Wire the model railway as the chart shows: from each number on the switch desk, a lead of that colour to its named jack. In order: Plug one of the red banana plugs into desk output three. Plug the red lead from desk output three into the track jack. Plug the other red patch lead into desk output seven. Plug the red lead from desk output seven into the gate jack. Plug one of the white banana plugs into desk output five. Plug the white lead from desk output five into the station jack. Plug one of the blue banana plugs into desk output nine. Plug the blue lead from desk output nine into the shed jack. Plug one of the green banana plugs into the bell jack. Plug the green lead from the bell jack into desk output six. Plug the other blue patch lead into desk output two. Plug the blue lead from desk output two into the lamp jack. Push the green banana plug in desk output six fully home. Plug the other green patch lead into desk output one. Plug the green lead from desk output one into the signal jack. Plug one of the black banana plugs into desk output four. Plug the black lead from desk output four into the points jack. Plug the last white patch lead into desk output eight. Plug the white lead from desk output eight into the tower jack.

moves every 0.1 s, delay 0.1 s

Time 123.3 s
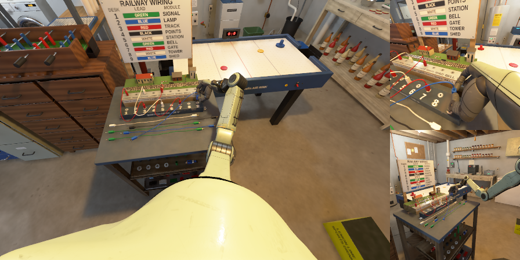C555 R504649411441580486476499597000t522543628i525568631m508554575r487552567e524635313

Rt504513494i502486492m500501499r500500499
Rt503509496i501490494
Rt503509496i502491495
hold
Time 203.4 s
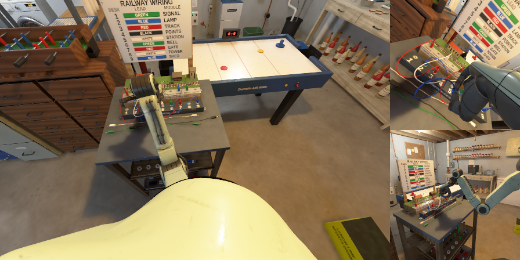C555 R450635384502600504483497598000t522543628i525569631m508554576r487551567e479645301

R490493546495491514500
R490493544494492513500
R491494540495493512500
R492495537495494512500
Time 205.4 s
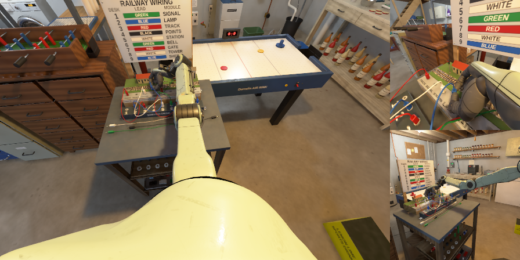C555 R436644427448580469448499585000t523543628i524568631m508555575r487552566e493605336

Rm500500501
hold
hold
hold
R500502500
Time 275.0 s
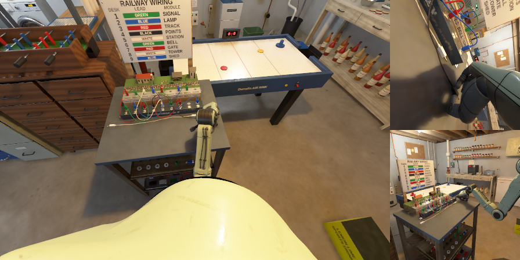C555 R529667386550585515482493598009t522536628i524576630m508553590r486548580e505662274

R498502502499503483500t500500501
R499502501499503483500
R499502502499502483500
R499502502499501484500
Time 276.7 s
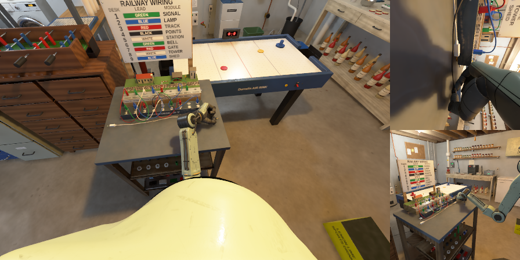C555 R530666387579560511486500599000t522542630i524569632m508553590r486548580e499662273

Rt503517490i504483488m500499496r500500496
Rt503519489i504482488m500500496
R501502499499500501500t503520489i504480488m500500496r500500497
R502499494498499507500m500500496r500500497
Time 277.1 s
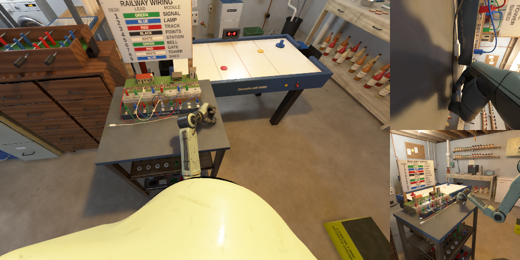C555 R530666387579560511486500599000t522542628i524569630m508552585r486548576e499662273

R503494489497497513500m500500496r500500497
R503483486497496515500m500500496r500501497
R499472486497497515500m500500496r500501497
R485467491497497516500
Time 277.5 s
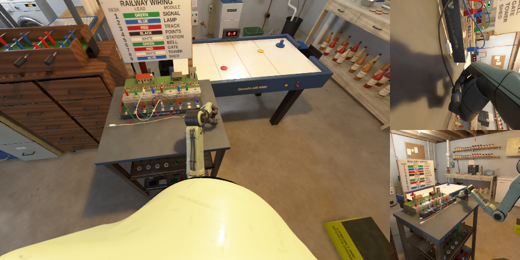C555 R530662382566574512482501598000t522542628i525568631m508552580r486549572e501662273

R470467497498497516500m500501497r500501497
R461469499498497516500
R458472498498496516500
R457473498498496516500t504520488m500501499r500502499
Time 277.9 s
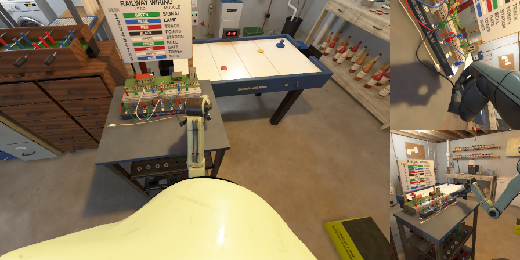C555 R515649380547588513477498597000t522542628i525568631m508553577r486550569e501658282

R457474499498496516500
R456474502497496515500
R456475505496496515500
R457477513496495516500
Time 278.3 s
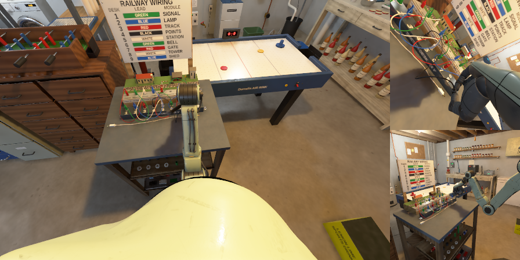C555 R495638380525596512471496596000t522542628i525568631m508554576r486552568e498653293

R460480521496495516500
R466484531494495516500
R472488539494495515500
R479492543494496515500
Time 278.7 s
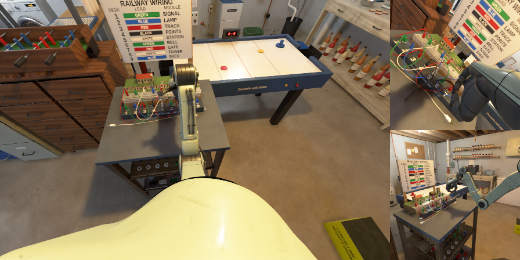C555 R478631391503600505465496594000t522542628i525568631m508554576r486552568e496643307

R484495544494496515500
R488496541494497514500
R490498538495497512500
R490499536495497511500
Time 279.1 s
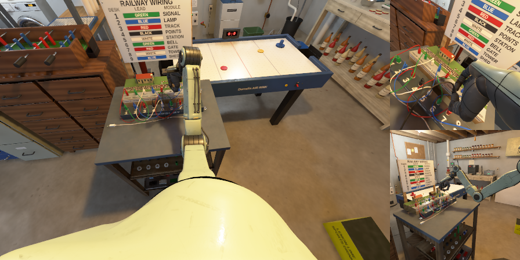C555 R470629409483598493460499592000t522542628i525568631m508554576r486552568e498631320

R491501532496498510500
R493502529497499510500
R493503528497499509500
R494508525497499509500
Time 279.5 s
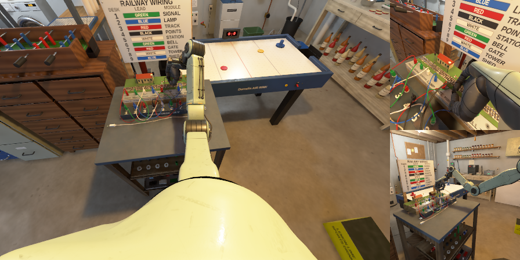C555 R465630422469594484457501590000t522543628i525568631m508554576r486552568e501619329

R495517519497499510500
R496524515496499510500t505520489
R498525512496499510500
R500524506496498512500
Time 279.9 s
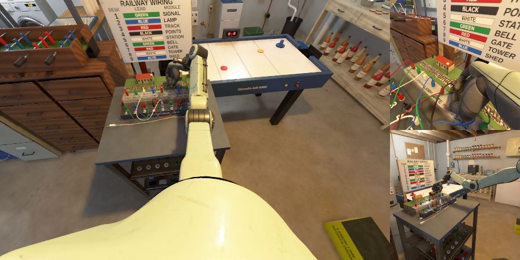C555 R462638430457587476454501589000t522542628i525568631m508554576r486552568e503609334

R500520502497499512500
R501510501499500507500t503521488i503479487
hold
Rr500500499
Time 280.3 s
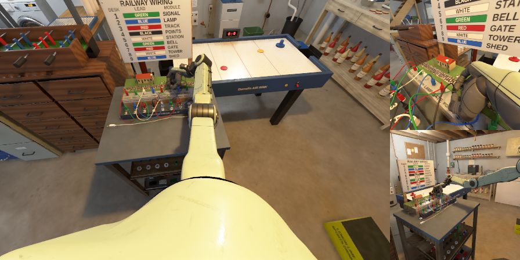C555 R462644431447580472452499588000t522542629i526568631m508554576r486552568e506604336

Rt502517491i502483490m500500499
R500501500t502513494i501487493m500500498r500501498
R500504499t502511495i501489494r500500499
R499506499499500501500t502511495m501500500
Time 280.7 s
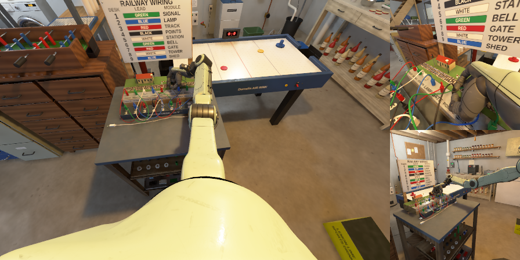C555 R462645431447580473452498588000t521542629i524568632m508554574r486553566e507605336

R499506500m500500501r500499501
R500505500
R501506500
R501505500
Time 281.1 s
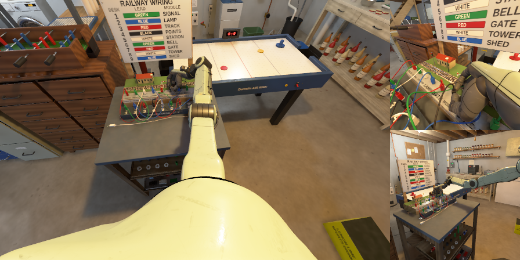C555 R462647430446579472452499588000t521542629i525568632m508554575r486552567e507604336

R500504499t502512494i502488493
Rt502515493i502486492
Rt503517491i502484490
Rt503519490i503482489
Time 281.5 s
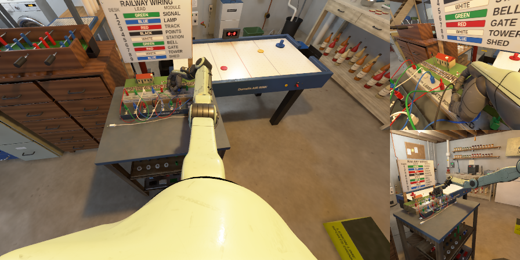C555 R462648431446579472452498588000t521542629i525568631m508554575r486552567e507604336

Rt504522488i504479486
R499505499
R499507499
R499510499
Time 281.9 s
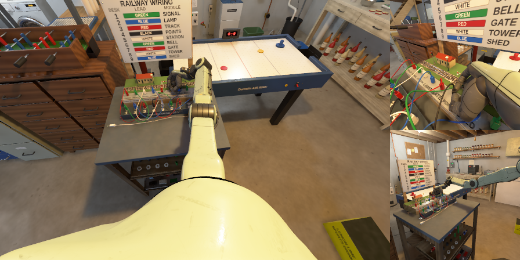C555 R462648431446579472452498588000t521542629i525568632m508554575r486552567e507604336

R499510499
R499513498
R499515498
R498516499
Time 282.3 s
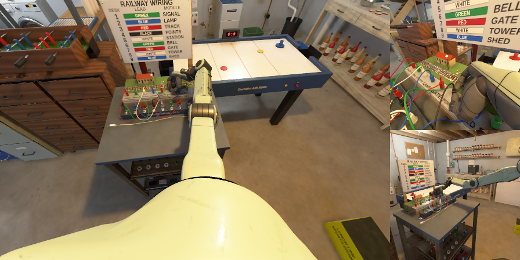C555 R462650431446580473452498588000t521542629i525568632m508554575r486552566e506604337

R497514499
hold
hold
R499507499
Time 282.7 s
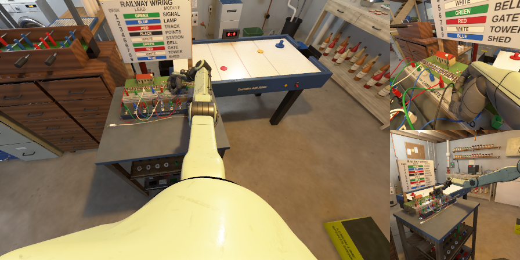C555 R461651432446580473452498588000t521542628i525568631m508554575r486552566e506603338

R500501499
R501498499
R500496499
hold
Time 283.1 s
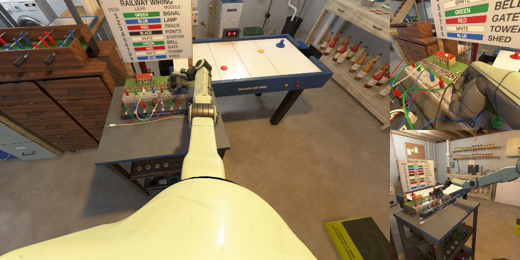C555 R462651430446579472452499588000t521542629i525568632m508554575r486552567e507604336

hold
R500501499
R500504499m500500501
R500505499t503515491i503485490m500499504r500499502
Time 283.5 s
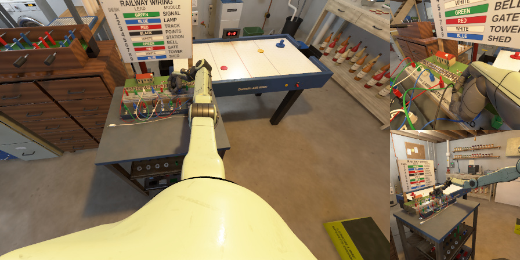C555 R462651430446579472452498588000t521543629i524568632m508554575r486552567e507604336

Rt502503498i501498496m500499507r500497508
Rt501494501i499508499m500498510r500498508
Rt500492501i497510499m500499509r500498510
Rt500492501i498509500m500500507r500499508
